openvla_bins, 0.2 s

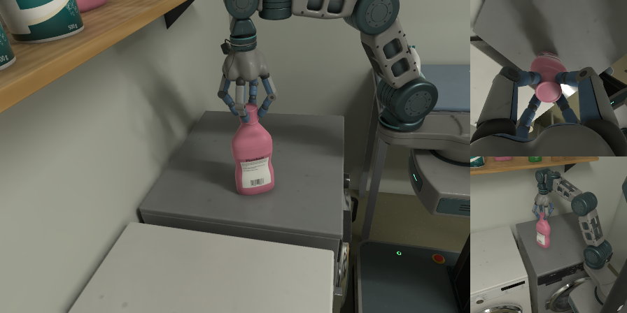R 34 -117 840, 9 81 58, 95 10 -29, 43, tips 0 -32 156, 31 0 157, 0 30 157, -30 0 157. Camera 1508, -10 -81 -58

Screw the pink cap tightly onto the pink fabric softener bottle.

129 131 130 135 188 171 45 128 129 127 128 128 128 128 128 128 128 128 128
